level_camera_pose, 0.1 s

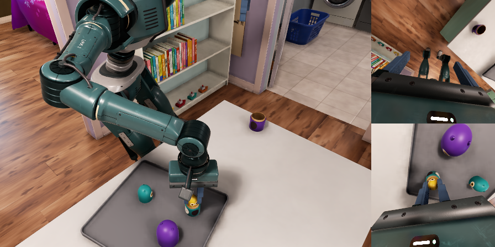R 9 598 419, -1 100 0, -100 -1 -3, 22. L 212 339 1040, 0 100 0, -28 0 -96, 110. Base. Camera 660, -1 64 77, 100 1 0
R502649355499600500400499497022 L553585510500600500472500404110 B500500500

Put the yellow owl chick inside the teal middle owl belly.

R502651355499600500400499497038
